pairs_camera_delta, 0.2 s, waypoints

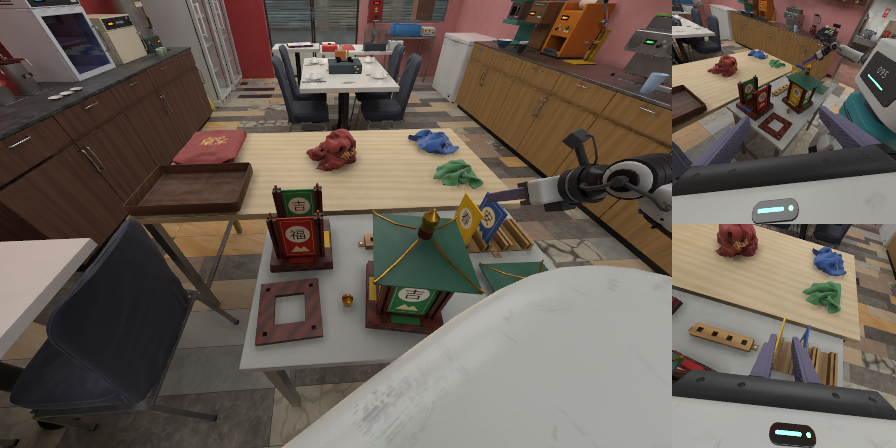R 424 -72 607, -13 0 99, 98 -17 12, 28. L -383 61 183, 73 -6 68, 66 28 -69, 128. Base. Head -32 45. Camera 609, 0 -71 -71

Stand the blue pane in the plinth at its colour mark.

R: position x=+36 y=+8 z=+26 rotation rx=+4.2 ry=+3.7 rz=+4.8 | L: position x=+0 y=+0 z=+0 | base forward=+0 left=+0 turn_left=+0.0 | head pan=+0.2 tilt=+0.0
